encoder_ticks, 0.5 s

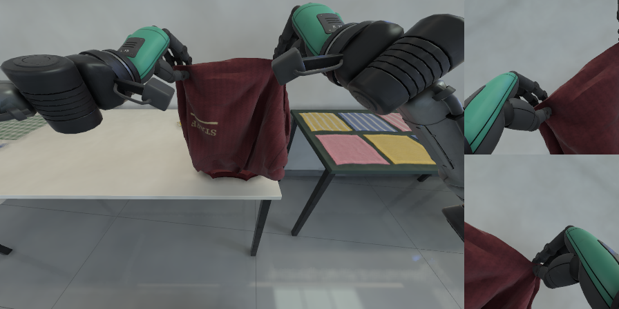R joints 67 44 -35 135 15 -73 51, 530 -101 1234, 83 17 -54, 53 11 84, 0, tips 16 39 123, 22 50 126, 3 45 125, -12 47 122, -28 49 109. L joints 145 64 -120 136 13 -50 99, 531 107 1207, 80 -24 -54, -52 16 -84, 2, tips 20 -43 123, 25 -61 126, 3 -59 126, -13 -54 123, -28 -55 109. Torso joints 225. Base. Head 0 31. Camera 155 0 1285, 77 0 -64, 0 -100 0
2816,2546,1649,3586,2216,1221,2634,0,16,39,123,22,50,126,3,45,125,-12,47,122,-28,49,109,3698,2780,680,3601,2195,1481,3178,2,20,-43,123,25,-61,126,3,-59,126,-13,-54,123,-28,-55,109,225,0,0,2048,2048,2406

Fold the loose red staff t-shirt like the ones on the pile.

2831,2539,1652,3581,2227,1212,2627,0,19,70,108,18,28,115,5,37,120,-12,47,122,-28,48,109,3696,2780,680,3600,2193,1481,3178,0,19,-74,107,20,-40,117,4,-49,121,-13,-53,122,-28,-55,109,225,0,0,2048,2048,2407
